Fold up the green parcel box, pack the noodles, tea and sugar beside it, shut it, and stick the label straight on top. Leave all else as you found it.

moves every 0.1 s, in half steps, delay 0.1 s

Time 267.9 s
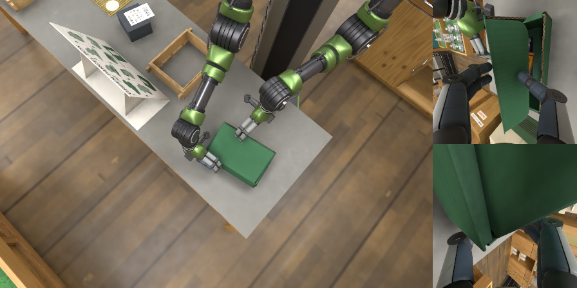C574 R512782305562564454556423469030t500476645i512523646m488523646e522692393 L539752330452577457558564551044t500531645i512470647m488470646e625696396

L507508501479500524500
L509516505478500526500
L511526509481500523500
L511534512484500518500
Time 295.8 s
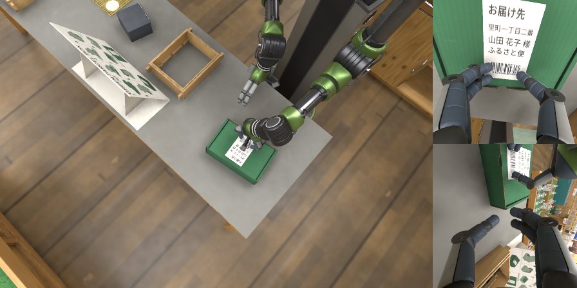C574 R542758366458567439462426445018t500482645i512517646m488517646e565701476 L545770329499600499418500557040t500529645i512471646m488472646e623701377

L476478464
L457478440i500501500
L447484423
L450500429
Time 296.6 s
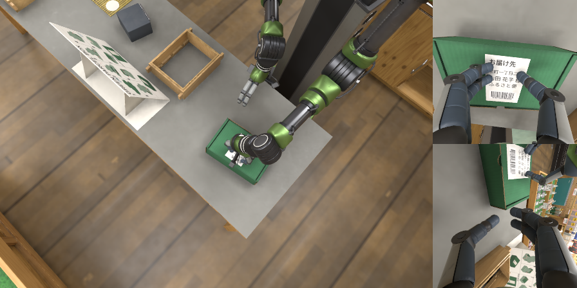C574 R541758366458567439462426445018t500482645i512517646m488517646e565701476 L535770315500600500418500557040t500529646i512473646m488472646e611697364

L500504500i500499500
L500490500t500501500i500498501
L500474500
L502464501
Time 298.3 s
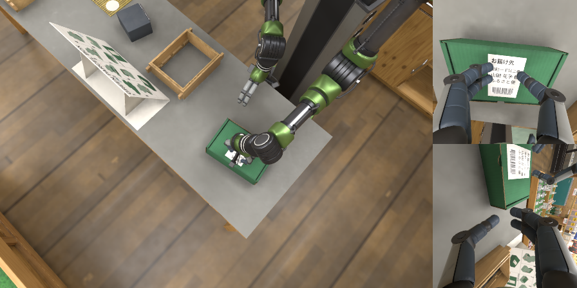C574 R542758366458567439462426445018t500482645i512517646m488517646e565701477 L535764314500600500418500557040t500529645i512472647m488472646e611697364

hold
hold
Rt500491500i500509500m500509500 L500488503t500508500i500491499m500492500
Rt500483500i500517500m500518500 L500474503t500515500i500485499m500485500
Rt500483500i500517500m500518500 L500448503i500486500
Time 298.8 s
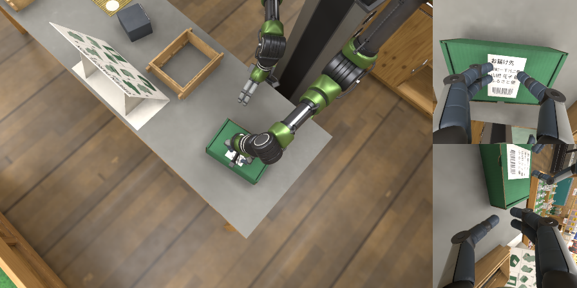C574 R542757366458567439462426445026t500478645i512521646m488521646e565701477 L535764314500600500418500557048t500533646i512468647m488468647e611697364

Ri500512500m500512500 L502426501
L502406501
L502394501
L502388501
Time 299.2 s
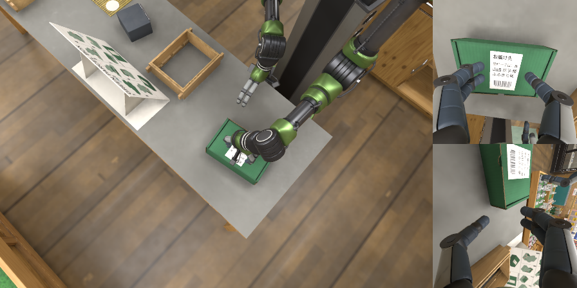C574 R542758366458567439462426445054t500464645i512535647m488535647e565701477 L534755314500600500418500557069t500544645i512457647m488457646e611697365

L502388501
L502392501
L503400503
L502420504
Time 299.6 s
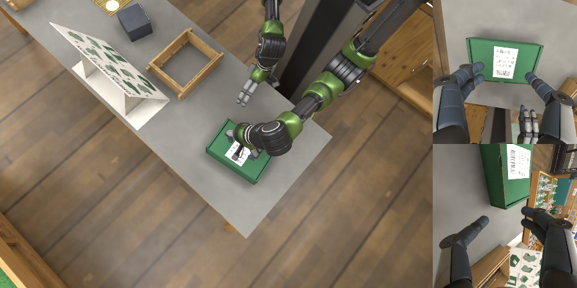C574 R542758366458567439462426445055t500463645i512536647m488536646e565701477 L535738314499600500418500557070t500544645i512457647m488457646e610696364

L502442504
L500466503
hold
hold
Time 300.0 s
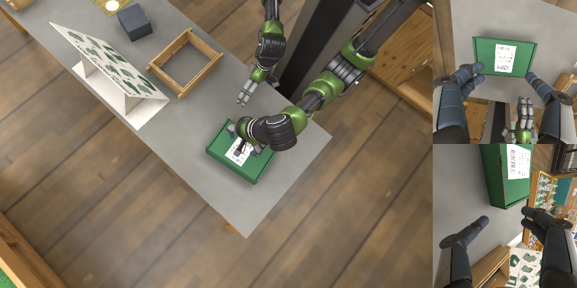C574 R542758366458567439462426445055t500463645i512536647m488536646e565701477 L535728314499600500418500557070t500544645i512457647m488457646e609696362

hold
hold
hold
hold
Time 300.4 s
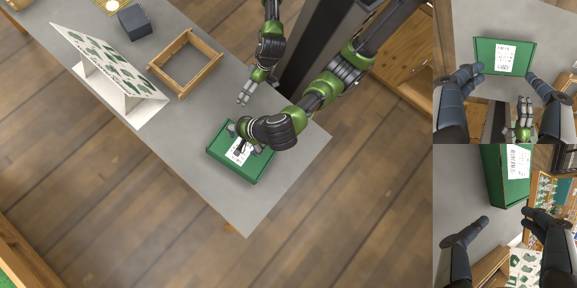C574 R542758366458567439462426445055t500463645i512536647m488536646e565701477 L535727314500600500418500557070t500544645i512457647m488457646e609696362

hold
hold
hold
hold
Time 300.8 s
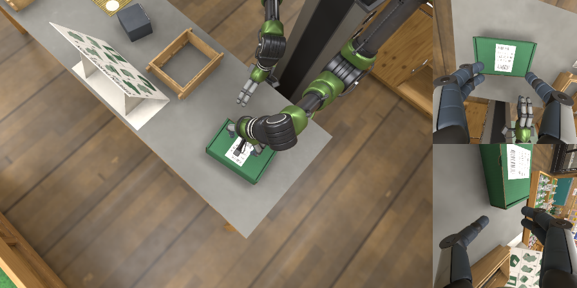C574 R542758366458567439462426445055t500463645i512536647m488536646e565701477 L535727314500600500418500557070t500544645i512457647m488457646e609696362

done
